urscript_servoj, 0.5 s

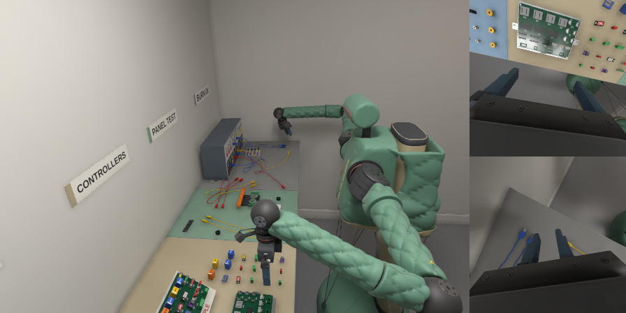R joints 70 99 -70 101 77 -110 139, 461 -859 145, -33 -27 -91, -64 77 0, 31. L joints 117 102 -93 116 -85 113 -165, 456 698 256, 0 0 -100, 0 -100 0, 110. Torso joints 573. Base. Camera 342 1438 987, 23 -89 -40, -97 -20 -10
servoj([1.2285, 1.7332, -1.2187, 1.7563, 1.3456, -1.9131, 2.4297]) # right
rq_move(184) # right
servoj([2.0409, 1.7858, -1.6240, 2.0216, -1.4797, 1.9775, -2.8835]) # left
rq_move(0) # left
set_torso([0.573])
set_base([0.000, 0.000, 0.0000])

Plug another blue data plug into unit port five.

servoj([1.2603, 1.6525, -1.2728, 1.5553, 1.4076, -1.9535, 2.6805]) # right
servoj([2.0400, 1.7841, -1.6251, 2.0203, -1.4802, 1.9765, -2.8833]) # left
set_base([0.000, 0.000, 0.0007])
